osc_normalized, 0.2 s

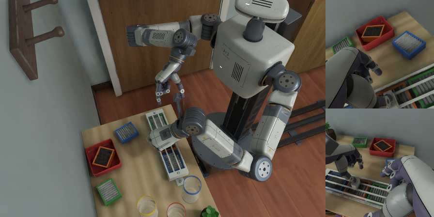R 467 -4 170, 18 57 -80, 95 -30 0, 52, tips 15 1 125, 15 93 126, 6 43 74, -10 40 66, -21 39 60. L 581 72 81, -9 -27 -96, -95 30 1, 25, tips 15 -19 124, 15 -75 125, 6 -43 74, -10 -41 65, -21 -39 60. Base. Camera 822 470 989, -31 -46 -83, -81 59 -3

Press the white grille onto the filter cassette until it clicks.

[0.000, -0.003, 0.000, 0.000, 0.000, 0.000, -0.10, 0.000, 0.000, 0.000, 0.000, 0.000, 0.000, 0.000, 0.000, 0.000, 0.000, 0.000, 0.000, 0.000, 0.000, 0.000, 0.005, 0.000, -0.061, 0.000, 0.000, 0.000, 0.47, 0.000, 0.000, 0.000, 0.000, 0.000, 0.000, 0.000, 0.000, 0.000, 0.000, 0.000, 0.000, 0.000, 0.000, 0.000, 0.000, 0.000, 0.000]
